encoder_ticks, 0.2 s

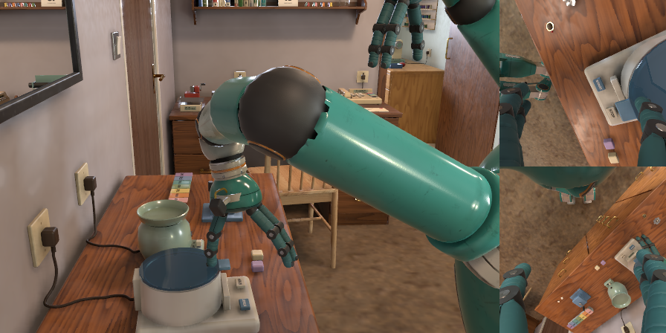R joints 160 38 -67 76 136 -115 1, 303 31 1283, 0 0 -100, 0 100 0, 126, tips 0 -75 146, 12 74 147, -12 74 147. L joints -27 136 49 101 -50 82 53, 414 301 957, -24 -5 -97, 91 34 -24, 126, tips 0 75 145, 12 -74 147, -12 -74 147. Torso joints 406. Camera -80 846 1365, 64 -70 -32, -74 -67 0
3870,2481,1290,2917,3600,737,2054,126,0,-75,146,12,74,147,-12,74,147,1736,3591,2603,3200,1479,2981,2656,126,0,75,145,12,-74,147,-12,-74,147,406

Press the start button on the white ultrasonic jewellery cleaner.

3870,2481,1290,2917,3600,737,2055,126,0,-75,146,12,74,147,-12,74,147,1769,3576,2606,3226,1485,3001,2680,126,0,75,145,12,-74,147,-12,-74,147,406
